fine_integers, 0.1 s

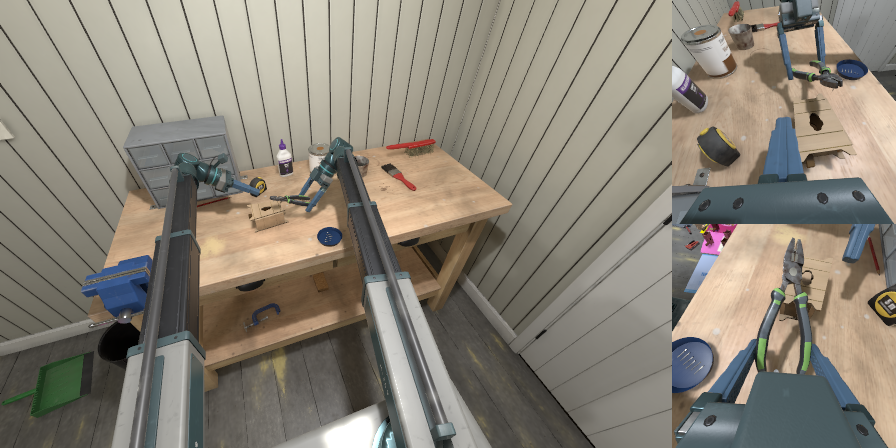R 846 -183 938, -9 64 -76, 99 14 0, 72. L 916 -19 980, -4 -81 -59, -100 5 0, 0. Camera 42 -28 1589, 69 -24 -69, -33 -94 0
84569,-18296,93806,-16662,-19272,-6131,7234,91601,-1948,97956,16120,-16884,8144,0

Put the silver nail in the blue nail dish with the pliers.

84175,-18754,93863,-16652,-19263,-6149,6390,91517,-2140,97842,16169,-16954,8110,0
